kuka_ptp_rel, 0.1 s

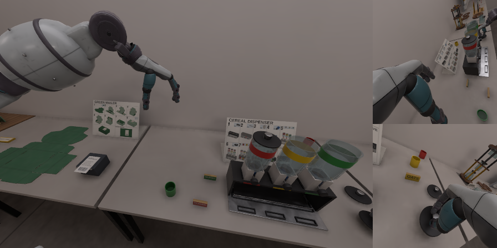R joints 116 76 -121 92 -127 37 -118, 702 -625 63, -1 0 -100, 93 -37 0, 15, tips 21 41 153, 30 75 155, 6 77 155. L joints 119 76 -70 122 96 -76 16, 581 304 484, 0 1 -100, -84 54 0, 110, tips 21 7 153, 30 -123 155, 6 -123 155. Torso joints 483. Base. Camera 197 34 685, 76 33 -56, 39 -92 0

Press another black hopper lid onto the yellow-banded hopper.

R: PTP_REL {A1 1.44, A2 1.07, A3 1.24, A4 1.62, A5 1.54, A6 2.00, A7 -2.57}
R: GRIP(0.1)
L: PTP_REL {A1 -0.01, A2 -0.07, A3 -0.01, A4 -0.04, A5 -0.03, A6 -0.01, A7 0.02}
L: GRIP(109.6)
